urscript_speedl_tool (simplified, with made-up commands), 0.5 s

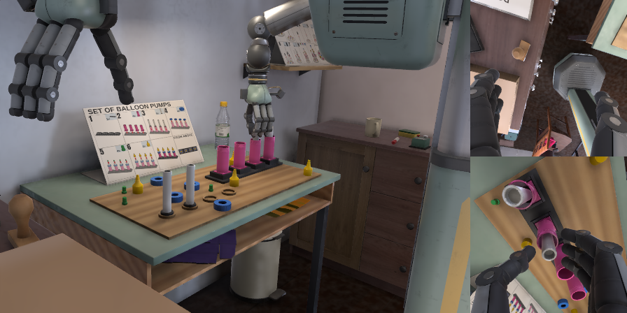R 79 264 1298, 2 100 -6, 46 -7 -88, 36, tips 0 -27 145, 23 25 147, 0 26 147, -23 25 147. L -185 75 519, 0 100 0, 47 0 88, 126, tips 0 76 145, 23 -74 147, 0 -74 147, -23 -74 147. Base. Camera 398, 1 26 96, 100 -5 0

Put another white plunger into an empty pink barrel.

right: speedl(in_tool([-0.084, 0.067, -0.097, 0.02, -0.01, -0.04]), a=5)
right: rq_move(181)
right: set_thumb([0.000, 0.000, 0.000])
right: set_index([0.000, 0.000, 0.000])
right: set_middle([0.000, 0.000, 0.000])
right: set_ring([0.000, 0.000, 0.000])
left: speedl(in_tool([0.000, 0.001, 0.000, 0.00, 0.00, 0.00]), a=5)
left: rq_move(0)
left: set_thumb([0.000, 0.000, 0.000])
left: set_index([0.000, 0.000, 0.000])
left: set_middle([0.000, 0.000, 0.000])
left: set_ring([0.000, 0.000, 0.000])
set_base([0.000, 0.000, 0.000])
